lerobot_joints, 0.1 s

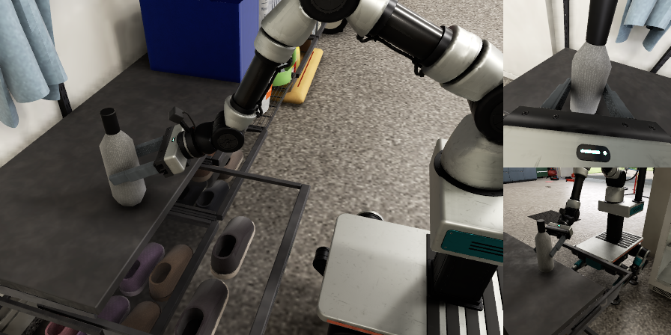R joints -4 56 2 99 -12 -42 3, 761 115 718, 89 24 -39, 26 -96 1, 75. Torso joints 24. Camera 239 756 1320, 24 -75 -62, -95 -31 0
{"j1.pos": -4.5, "j2.pos": 56.2, "j3.pos": 1.6, "j4.pos": 98.7, "j5.pos": -12.4, "j6.pos": -42.2, "j7.pos": 3.3, "grip.pos": 59, "t1.pos": 24.0}

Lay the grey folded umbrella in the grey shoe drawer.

{"j1.pos": -5.8, "j2.pos": 49.9, "j3.pos": 0.2, "j4.pos": 103.1, "j5.pos": -14.1, "j6.pos": -36.7, "j7.pos": 1.1, "grip.pos": 51, "t1.pos": 24.2}
